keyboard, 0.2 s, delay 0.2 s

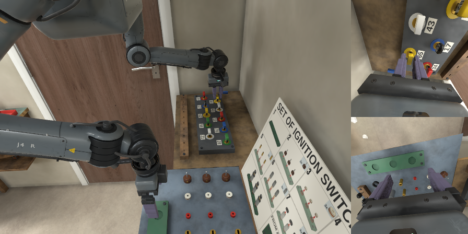R -114 544 369, 0 100 0, 2 0 100, 94. L 157 614 991, 0 99 13, -100 0 2, 21. Base. Camera 652, -6 59 80, 99 10 0

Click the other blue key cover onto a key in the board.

L> d2 r14 w4 e1
